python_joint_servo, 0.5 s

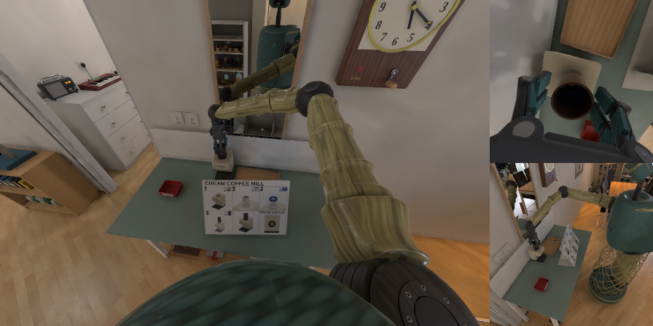R joints 102 28 58 74 108 68 162, 907 -179 997, 0 0 -100, -85 53 0, 78. Torso joints 776. Base. Head -21 44. Camera 127 -31 1627, 67 -26 -70, -36 -93 0
arm.servo_j([1.774, 0.486, 1.006, 1.295, 1.890, 1.182, 2.820])
arm.gripper.move(0.078)
torso.move(0.776)
base.move(0.000, 0.000, 0.000)
head.move(-0.372, 0.772)

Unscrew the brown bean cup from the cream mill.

arm.servo_j([1.770, 0.488, 1.004, 1.295, 1.888, 1.175, 2.823])
arm.gripper.move(0.045)
head.move(-0.370, 0.771)
